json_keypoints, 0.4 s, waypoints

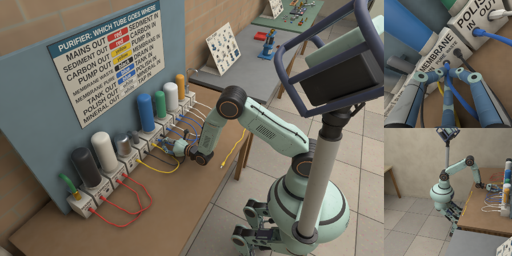R 625 74 845, 98 -2 -19, -19 -21 -96, 3, tips 0 -10 147, 7 7 146, -6 5 146. Base. Camera 48 754 1766, 37 -63 -68, -86 -51 0
{"arm": {"points": [506.9, 76.9, 867.2, 626.9, 76.5, 855.9, 622.7, 71.8, 834.1], "thumb": [0.0, -10.4, 147.2], "index": [6.8, 6.6, 145.9], "middle": [-6.5, 4.9, 145.5]}, "base": [0.0, 0.0, 0.000]}

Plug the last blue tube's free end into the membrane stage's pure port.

{"arm": {"points": [527.7, 77.7, 868.2, 647.3, 76.9, 854.6, 643.4, 72.8, 835.4], "thumb": [0.0, 8.8, 137.2], "index": [1.8, -1.2, 142.8], "middle": [-3.7, 2.4, 143.9]}, "base": [0.1, 0.1, 0.000]}
